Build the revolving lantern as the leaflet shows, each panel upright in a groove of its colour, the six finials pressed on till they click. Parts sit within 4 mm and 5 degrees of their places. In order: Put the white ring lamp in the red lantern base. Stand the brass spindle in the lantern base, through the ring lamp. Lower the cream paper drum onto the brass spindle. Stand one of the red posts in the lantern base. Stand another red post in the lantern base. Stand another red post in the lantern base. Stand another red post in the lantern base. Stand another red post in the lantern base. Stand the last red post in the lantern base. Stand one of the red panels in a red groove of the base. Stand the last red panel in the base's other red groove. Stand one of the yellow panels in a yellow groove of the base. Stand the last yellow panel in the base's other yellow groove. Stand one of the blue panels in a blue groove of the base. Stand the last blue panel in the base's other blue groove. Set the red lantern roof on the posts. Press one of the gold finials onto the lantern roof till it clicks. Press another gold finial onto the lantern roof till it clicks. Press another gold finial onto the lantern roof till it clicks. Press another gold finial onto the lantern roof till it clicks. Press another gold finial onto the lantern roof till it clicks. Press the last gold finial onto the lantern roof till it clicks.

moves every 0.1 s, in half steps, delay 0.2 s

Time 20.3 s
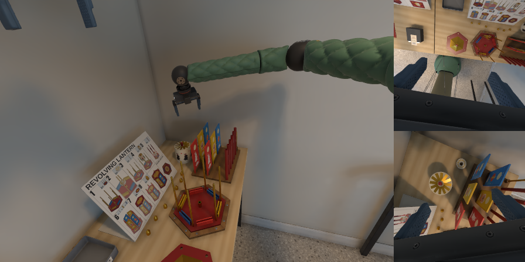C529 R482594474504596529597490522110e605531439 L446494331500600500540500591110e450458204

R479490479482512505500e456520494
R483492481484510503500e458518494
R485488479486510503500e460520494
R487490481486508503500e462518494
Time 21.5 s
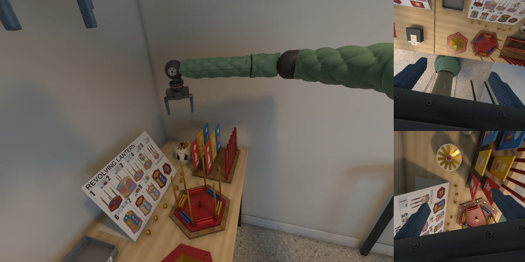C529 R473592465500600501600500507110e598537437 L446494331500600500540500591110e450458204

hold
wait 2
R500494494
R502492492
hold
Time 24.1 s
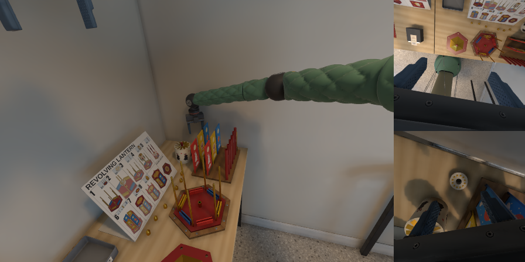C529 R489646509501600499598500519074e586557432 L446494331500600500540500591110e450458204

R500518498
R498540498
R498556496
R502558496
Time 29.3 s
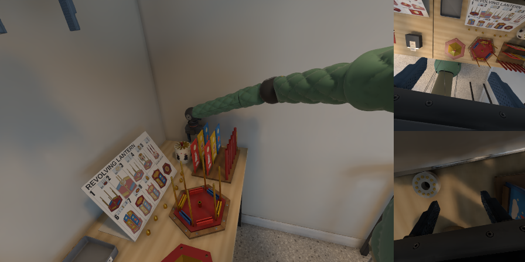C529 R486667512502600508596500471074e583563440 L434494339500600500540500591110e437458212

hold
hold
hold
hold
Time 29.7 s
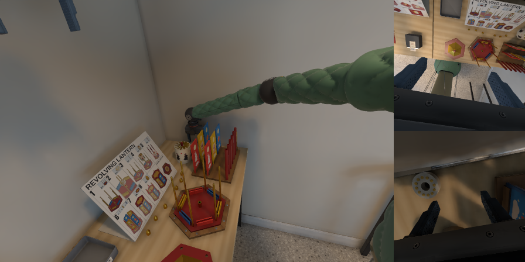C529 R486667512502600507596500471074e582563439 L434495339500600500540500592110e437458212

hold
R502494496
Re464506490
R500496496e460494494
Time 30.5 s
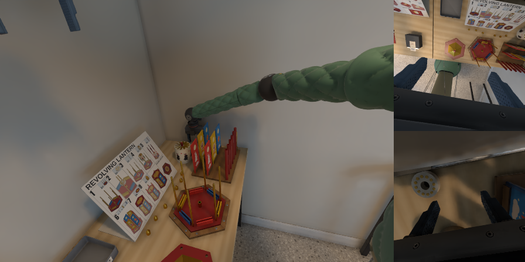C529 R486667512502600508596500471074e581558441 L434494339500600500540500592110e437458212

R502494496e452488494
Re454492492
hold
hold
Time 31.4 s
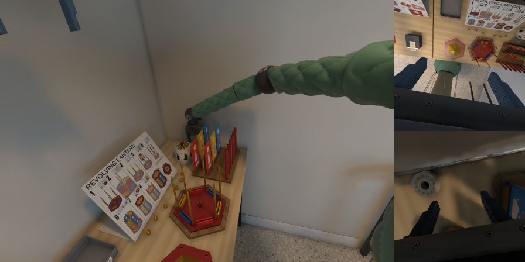C529 R486667512502600508596500471074e576552441 L434494339500600500540500591110e437458212

R447494549510508497500
R456504536508506496500
R481512519506506498500
R496508504
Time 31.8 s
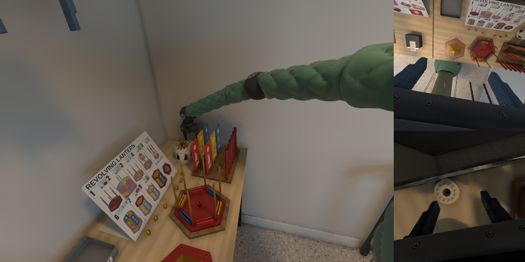C529 R476666522505599513594500466074e557559434 L434494339500600500540500592110e437458212

R506496496504500500500
hold
R506490490
R500492490
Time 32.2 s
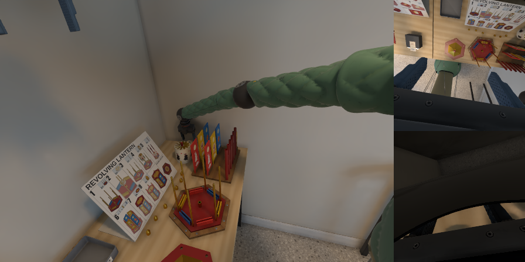C529 R474669524506599515594500465074e553562431 L434494339500600500540500591110e437458212

hold
hold
hold
hold
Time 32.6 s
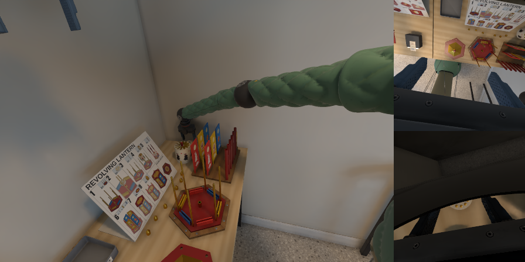C529 R474669524506599516594500465074e552562431 L434494339500600500540500592110e437458212

hold
R508488494
hold
hold
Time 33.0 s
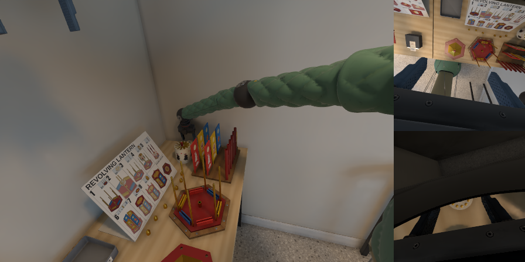C529 R474669524506599516594500465074e553562431 L434494339500600500540500591110e437458212

hold
R502504490
R503512488
R505508486500500498500
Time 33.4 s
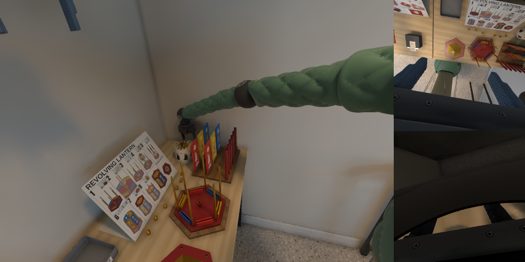C529 R474669525506599516594500465074e552562430 L434494339500600500540500591110e437458212

R507494488
hold
hold
R507488486
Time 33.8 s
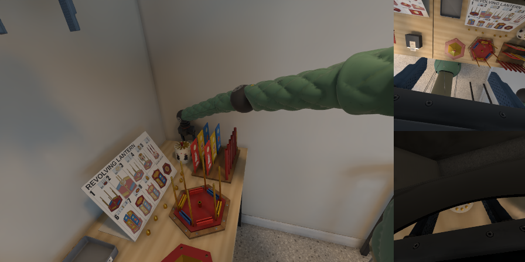C529 R474672524507599515594499465074e549565428 L434494339500600500540500591110e437458212

hold
R507492488
R507494488
hold
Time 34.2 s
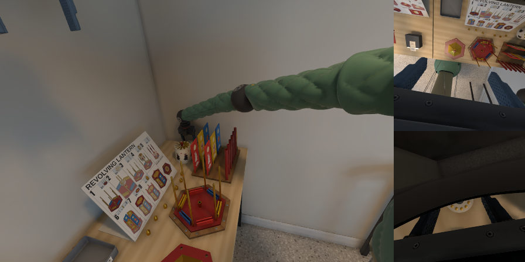C529 R474672524507599515594499465074e548565428 L434494339500600500540500591110e437458212

hold
hold
hold
hold
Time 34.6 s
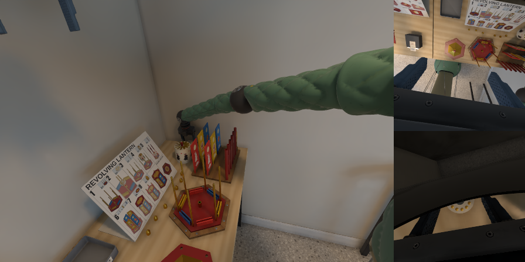C529 R474673524507599515594499465074e548566427 L434494339500600500540500592110e437458212

R509490486
R509494484
hold
hold
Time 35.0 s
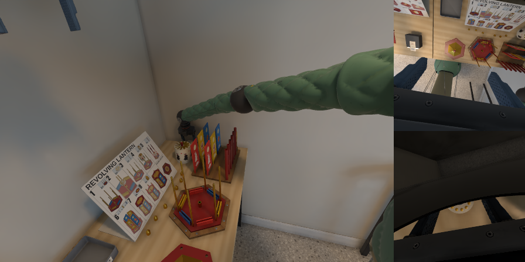C529 R474673524507599515594499465074e548566428 L434494339500600500540500591110e437458212

hold
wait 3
R509490486
hold
hold
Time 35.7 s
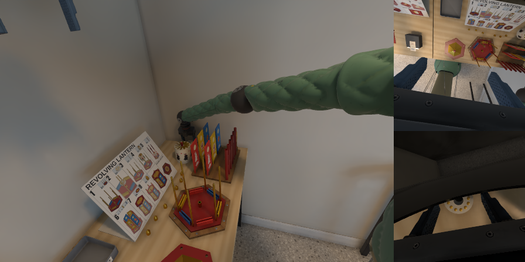C529 R474674524507599515594499465074e549566428 L434494339500600500540500591110e437458212

hold
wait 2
R505490488
hold
hold
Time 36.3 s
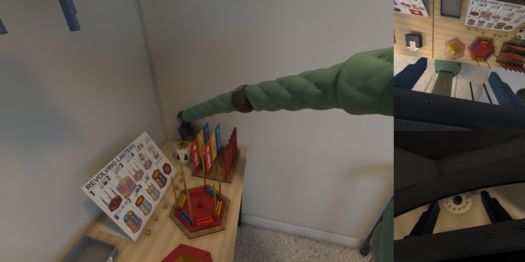C529 R474674524507599515594499465074e549565428 L434494339500600500540500591110e437458212

hold
R507490488
R509494488
hold
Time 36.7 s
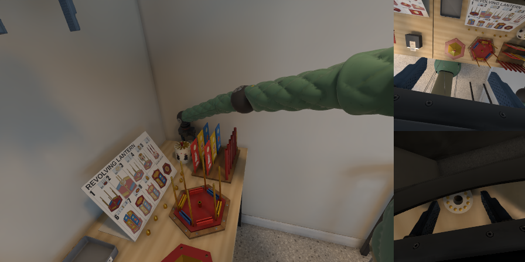C529 R474674524507599515594499465074e549566428 L434494339500600500540500592110e437458212

hold
R507488486
hold
hold
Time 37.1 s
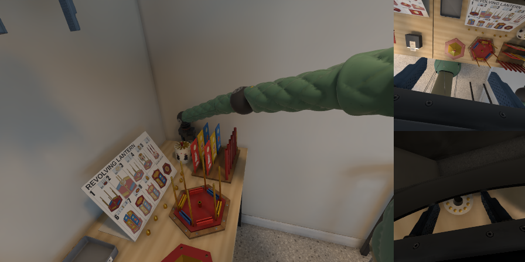C529 R474675524507599515594499465074e548567427 L434494339500600500540500591110e437458212

hold
R509490486
hold
hold
hold
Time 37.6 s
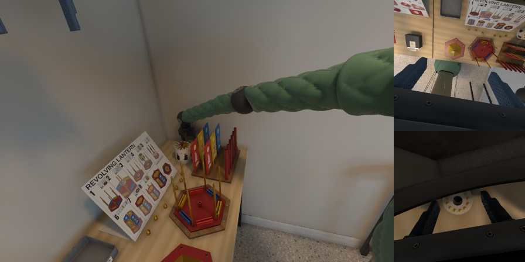C529 R474675523507599515594499465074e549566428 L434494339500600500540500591110e437458212

R504492490504500502500
R504496490508500502500
hold
R506492490
hold
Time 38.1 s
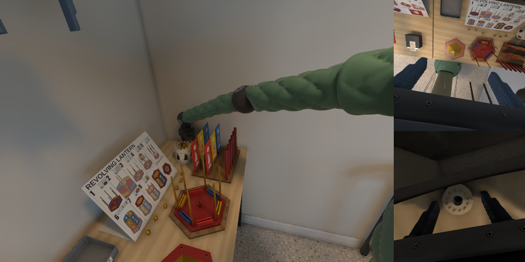C529 R474676523506598518594501465074e552565429 L434494339500600500540500591110e437458212

hold
hold
hold
hold
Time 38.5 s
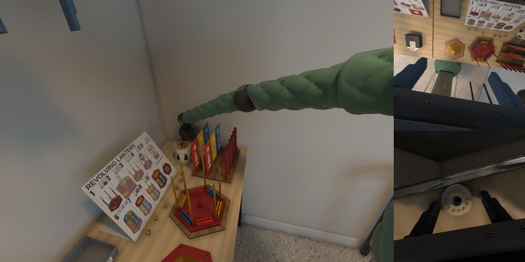C529 R474676523506598518594501465074e552565429 L434494339500600500540500591110e437458212

hold
R504490492
hold
hold
hold
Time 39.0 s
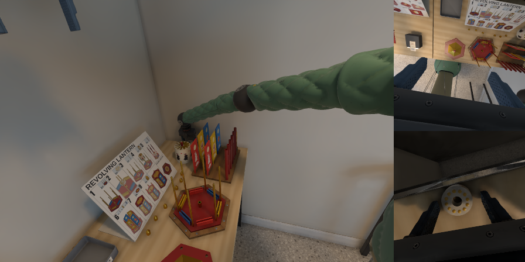C529 R474676523506598518594501465074e551566429 L434494339500600500540500591110e437458212

R504490490500500500469
hold
hold
hold
hold
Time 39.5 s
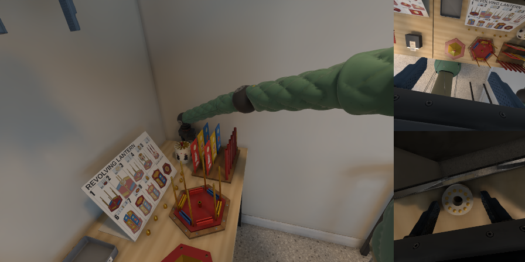C529 R474676523506598518594501465068e550566429 L434494339500600500540500592110e437458212

R506488490
R504474492502500500492
R504448494e482482497
R502418490502498500500
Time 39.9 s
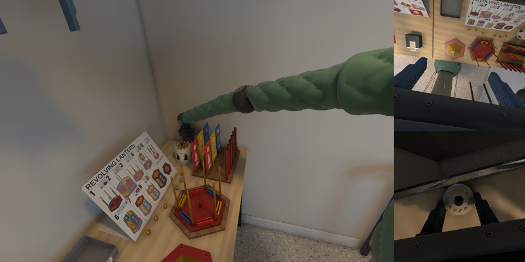C529 R474676523506598518594501465049e552565429 L434494339500600500540500591110e437458212

R503396480500494500500
R506392464500492500500
R507396446500490500500e549440528
R508402428500488500500e553442525
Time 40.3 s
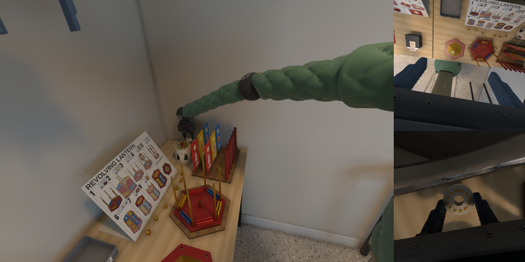C529 R474660521505598519595501467049e566549439 L434494339500600500540500591110e437458212

R508408416498488500500e547450520
R508414410498488498500e547458512
R509422404498486498500e540466510
R511428400498486498500e536474508
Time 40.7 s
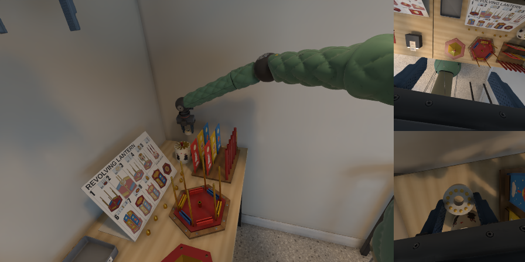C529 R476642507503598520597502475049e582535445 L434494339500600500540500592110e437458212

R511432396498488500500e534476506
R511436394500488500500e530478503
R511440392500488500500
R511446390498486498500
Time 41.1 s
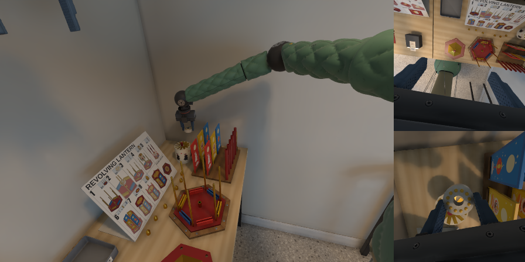C529 R478628487502598520599501484049e595527447 L434494339500600500540500591110e437458212

R510448388498486498500
R512456388498488498500e506490500
R512462386500488500500e500488502
R510464382500486500500 L502498496
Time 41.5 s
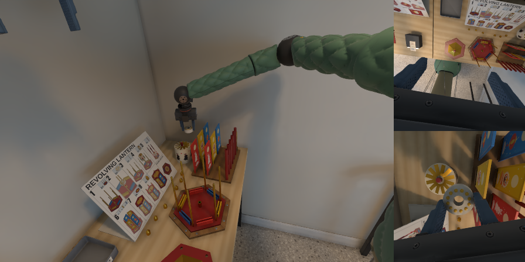C529 R480618466501598520600501493049e603525447 L434494339500600500540500592110e437458212

R512470380500486498500
R512474380498486498500
R512484378498486500500
R512494376498486500500e474502503
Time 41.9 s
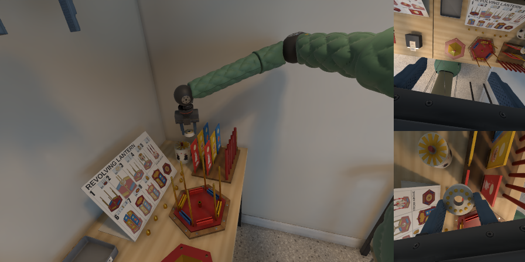C529 R482612445499598521600501501049e605523448 L434494339500600500540500592110e437458212

R512502378500486500500e464500500
R512512384500486498500e456504500
R514528387500486498500e450514498
R512542388500486500500e444518497
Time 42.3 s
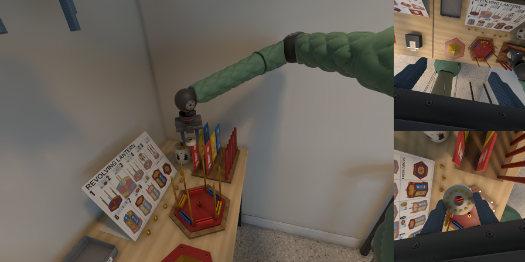C529 R485611418497598520599501513049e601523447 L434494339500600500540500591110e437458213

R509556400500486500500
R510574412498486500500
R508588426498488500500
R507600442500490500500e440544491
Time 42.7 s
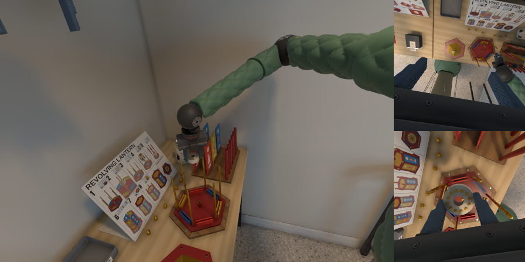C529 R487621397496598520597500522049e592527447 L434494339500600500540500591110e437458213

R504604460500492500500e442544489
R503610472500492500500e449550487
R503612482e457554488
R502600490500496502500e461548486
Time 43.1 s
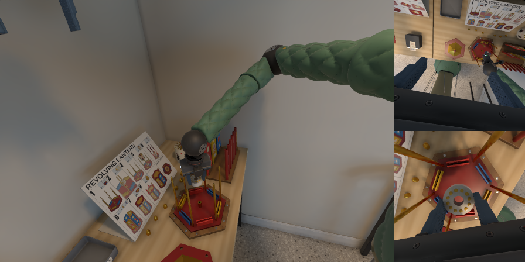C529 R488640387495598519596500528049e584534445 L434494339500600500540500591110e437458213

R502580494
R502548498
R502522498
hold
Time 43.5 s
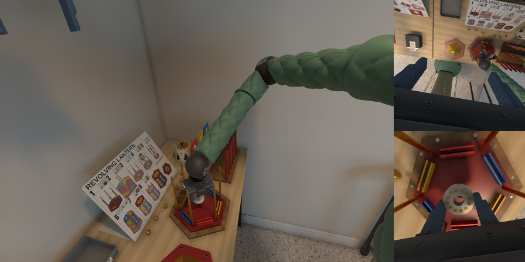C529 R488661385494598519595500531049e577543443 L434494339500600500540500591110e437458213

hold
hold
hold
R504498500
R504500500
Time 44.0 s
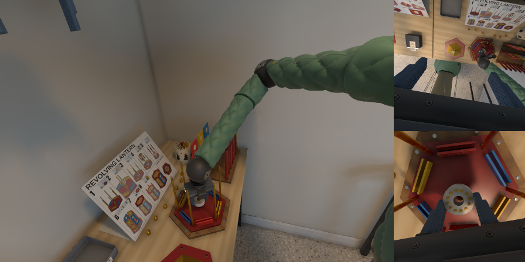C529 R488664385494598519595500532049e577545443 L434494339500600500540500592110e437458213

R504504498
R502506498
R502508498
R500508498
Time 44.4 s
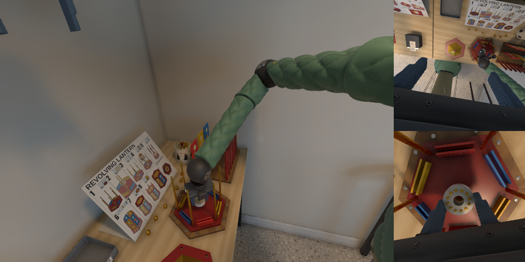C529 R489665385494598519595500532049e577546443 L434494339500600500540500591110e437458213

R500510498
R502510498
R502510498
R502508496
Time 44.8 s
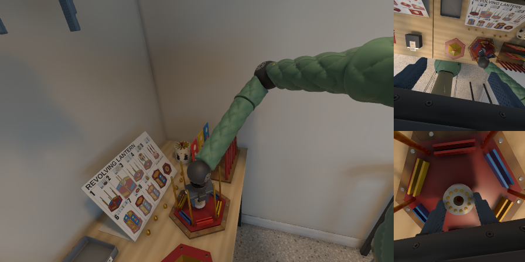C529 R489668386494598519595500531049e576547442 L434494339500600500540500591110e437458213

R500508496
R500508496
R500508498e480502495
R502506498e482504495
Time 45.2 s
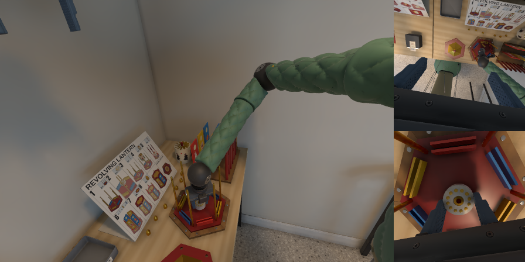C529 R489670385494598519595500531049e576549442 L434494339500600500540500591110e437458213

R500504498
hold
hold
hold
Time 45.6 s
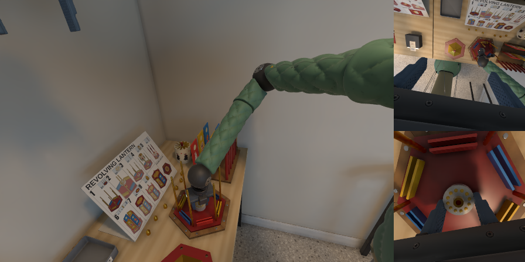C529 R489672386494598519595500532049e575549442 L434494339500600500540500591110e437458213

hold
hold
R502498498
hold
hold
R502498498500500500525
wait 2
